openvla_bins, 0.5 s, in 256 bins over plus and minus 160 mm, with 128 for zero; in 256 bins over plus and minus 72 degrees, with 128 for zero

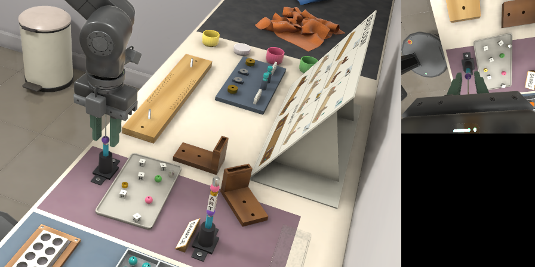R -187 6 1042, -11 79 61, 91 32 -25, 29. Camera 1571, 11 -79 -61

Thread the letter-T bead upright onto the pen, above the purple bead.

132 102 109 128 128 128 66
